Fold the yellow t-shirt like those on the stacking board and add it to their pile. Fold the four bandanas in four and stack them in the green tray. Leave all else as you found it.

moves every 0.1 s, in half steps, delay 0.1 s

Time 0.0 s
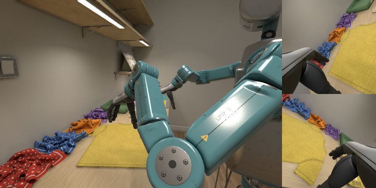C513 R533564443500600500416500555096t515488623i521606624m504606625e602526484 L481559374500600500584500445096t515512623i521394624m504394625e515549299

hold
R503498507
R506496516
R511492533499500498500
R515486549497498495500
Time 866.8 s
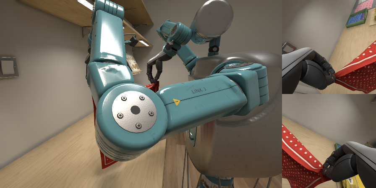C513 R514522407498600502425498566000t516544623i522556625m504554624e534458460 L462522362499600502568502427002t516459622i521444625m504441624e494524293

hold
hold
hold
R500506500 L498500500
R500514502 L498502500500502502500
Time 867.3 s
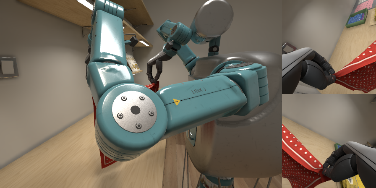C513 R514522407498600502425498566000t516544623i522556625m504554624e534458460 L462522362499600502568502427002t516459622i521444625m504441624e494524293

R499524504 L496504501
R499530506 L493508503
R493536513 L487516511502500500500
R485538521501500502500 L481526520
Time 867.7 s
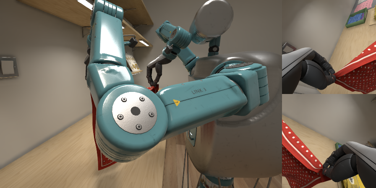C513 R514527408498600502425498566000t516544623i522556625m504554624e532459460 L461523362498600501568502426002t516459622i521444625m504441624e494524293

R477534527 L477530527501500502500
R474528531503500503500 L474528531503500503500
R471522534503502503500 L472522532505500503500
R469520534505502503500 L471520534505500503500
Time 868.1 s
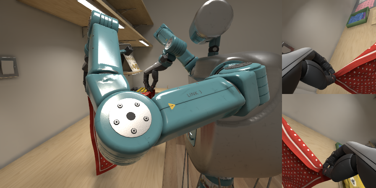C513 R509534413497600503425496566000t516544623i522556625m504554624e530463463 L456529367497600503567504426002t516459622i521444625m504441624e493528296

R469518536 L469518536503500505500
R469518536503500505500 L469520536503500505500
R471518536505500505500 L469520536505500505500
R471520534505502505500 L471520534
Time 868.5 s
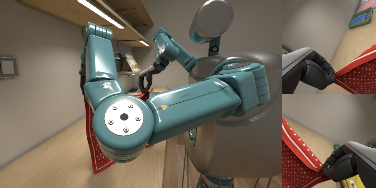C513 R503538420495600505426493566000t516544623i522556624m504554624e528466468 L450533375494600506567508426002t516459622i521444625m504441624e491530301

R472524532505502505500 L474524533505500503500
R472526530507502506500 L474526531507500506500
R475528529507500506500 L475530529506500508500
R475530529507500506500e493512504 L475530529507500506500
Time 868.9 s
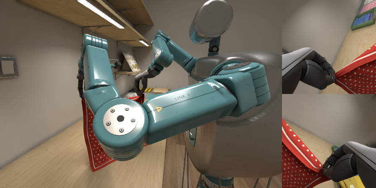C513 R497543427492599510427487567000t516544623i522556624m504554624e527469472 L444538382492599510567513427002t516459622i521444625m504441624e490533305

R477534529507502506500 L475534529507500506500
R477534527507502506500 L475534527507500506500
R477534525507500506500 L477534527507500506500
R477534527506500508500 L477534527507500506500
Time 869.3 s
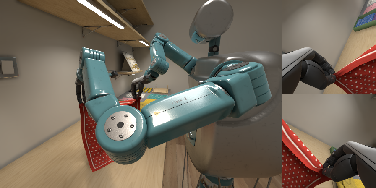C513 R492549433488598514428482567000t516544623i522556624m504554624e525472473 L439543387488598513566518427002t516459622i521444625m504441624e491538309

R477536527504502507500 L477536527507500506500
R477536527505502505500 L477536527507500506500
R477534527505502505500 L477536525507498506500
R477534527505500505500 L479536526505498505500
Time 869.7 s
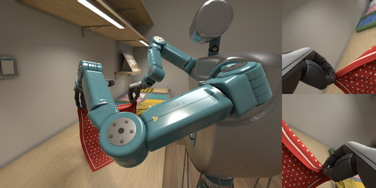C513 R487557439484597519429476566000t516544623i522556624m504554624e522477474 L433552394484597519565525428002t516459622i521444625m504441624e491542312

R477536525505500505500e488520497 L479538526505500505500
R477536525505500505500 L477538525505500505500
R480536524505502503500 L478538524505500505500
R480536524505502503500 L480538524505500505500
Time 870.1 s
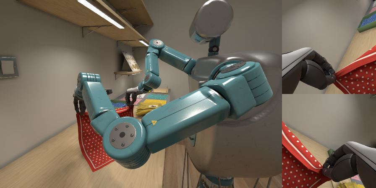C513 R482564445480596522430471565000t516544623i522556624m504554624e520481474 L428559399480596522565530430002t516459622i521444625m504441624e492547316

R483534521503500505500e488534507 L482534523
R486528517503500505500e490538516 L484528517503500503500
R490520514e494532517 L489520512503500503500
R492514508 L494516507
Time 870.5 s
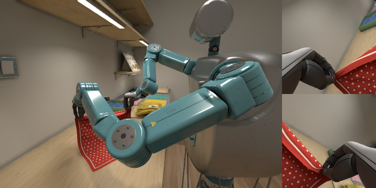C513 R478571449478594525432467565000t516544623i522556624m504554624e517488476 L424566404478594525564533431002t516459622i521444625m504441624e493549320

L497506503
hold
R500500500
hold
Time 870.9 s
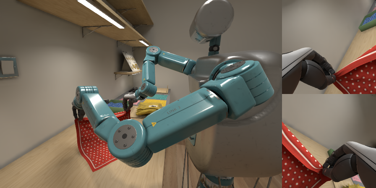C513 R477573451478594525432466565000t516544623i522556624m504554624e517491477 L423569405477594526564534431002t516459622i521444625m504441624e493550321

hold
L500500500
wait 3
R502502499 L502502499
R505504495498500500500 L507506496499500498500
R510508492497500497500 L511510490497500495500
R513510489495500495500 L516512485495500495500
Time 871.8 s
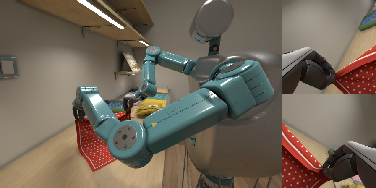C513 R478573450478594525432467565000t516544623i522556624m504554624e517491477 L424569404478594525564533431002t516459622i521444625m504441624e494550321

R516514485494500492500 L519516482491500494500
R519516482492500492500 L521518480490500491500
R521516482489502493500 L522520478492500492500
R521516480491502494500 L522520476492500492500
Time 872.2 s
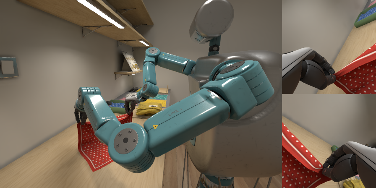C513 R481576447483596520430474567000t516544623i522556624m504554624e516493477 L429573400483597520565526429002t516459622i521444625m504441624e494551318

R520518478492502492500 L522520476492500492500
R518518477492500492500 L522520476492500492500
R518518477491500494500 L520520476492500492500
R520518478491500494500e494508490 L520520476492500492500
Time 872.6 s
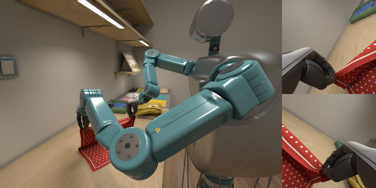C513 R485580442488598514430482569000t516544623i522556624m504554624e515495477 L433577395488598514567518428002t516459622i521444625m504441624e496552314

R520518478491502494500 L520518476491500494500
R518516477492502492500 L518520476491500494500
R518518477492500492500 L520520476494500492500
R519520480493500494500 L520522476494500492500
